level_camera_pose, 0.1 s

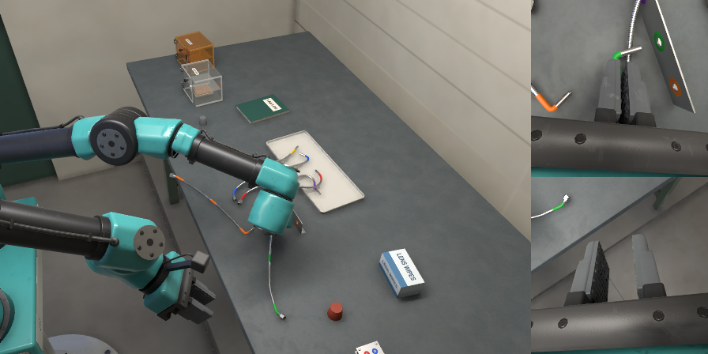R -83 753 463, 69 71 -10, -3 -10 -99, 26. L 55 911 826, 8 75 66, 99 0 -11, 4. Camera 953, 3 69 73, 100 -4 0
R479688366569571490497490401026 L514728457508575566599500489004

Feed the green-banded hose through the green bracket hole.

L515728457508577563599500489000
